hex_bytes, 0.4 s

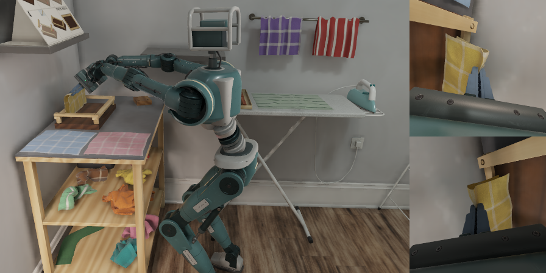R -643 499 1883, -78 62 0, 62 78 -2, 2. L -647 501 1717, -78 63 1, -63 -78 0, 2. Base. Camera 660, 1 39 92, 100 -3 0

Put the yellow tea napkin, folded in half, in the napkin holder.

8057EA8C388A7EE7FAFEB7FE80E8C37887F1802FFF800800800
